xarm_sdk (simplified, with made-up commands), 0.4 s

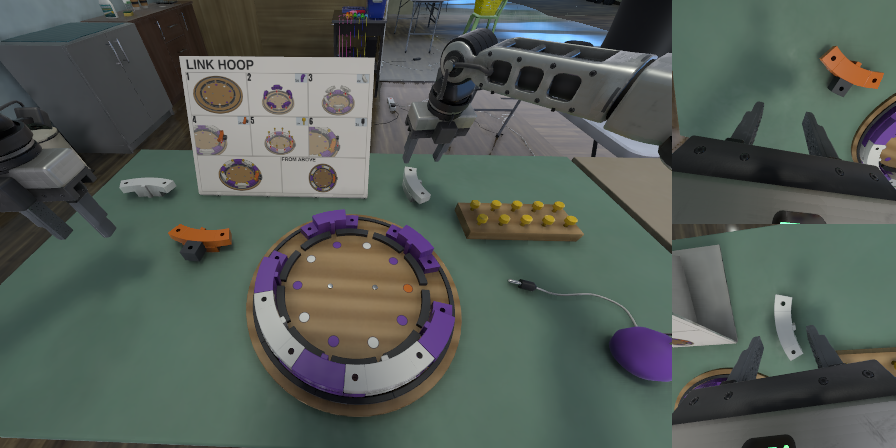R 621 -175 108, 25 4 -97, 14 -99 0, 60. L 362 390 134, -1 1 -100, 10 -99 -1, 54. Base. Head 2 47. Camera 119 2 417, 68 2 -73, 3 -100 0
right.set_servo_cartesian([620.7, -175.2, 108.1, -179.7, -14.8, 7.7])
right.set_gripper_position(463)
left.set_servo_cartesian([361.9, 390.2, 133.9, -179.6, 0.3, 5.9])
left.set_gripper_position(416)
base.move(0.0, 0.0, 0.0)
head.move(1.7, 47.1)

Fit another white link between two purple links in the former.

right.set_servo_cartesian([621.2, -175.3, 68.5, -179.7, -14.8, 7.7])
left.set_servo_cartesian([417.9, 412.7, 120.2, -176.3, 0.2, -16.6])
base.move(0.1, 0.0, 0.0)
head.move(1.6, 47.1)
